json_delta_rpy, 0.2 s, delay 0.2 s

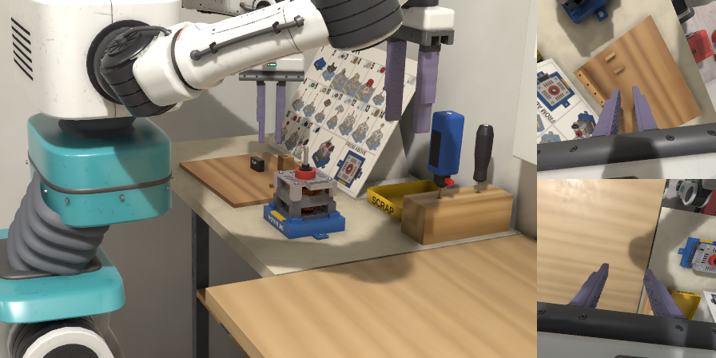R 438 -273 268, 0 0 -100, 0 100 0, 64. L 450 228 109, 0 0 -100, -92 40 0, 22. Base. Camera -267 -1302 575, 40 86 -31, 91 -42 2

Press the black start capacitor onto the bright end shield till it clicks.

{"left": {"position": {"x": 4.1, "y": 25.0, "z": -12.3}, "rotation": {"roll": -0.1, "pitch": 0.1, "yaw": 7.6}}}
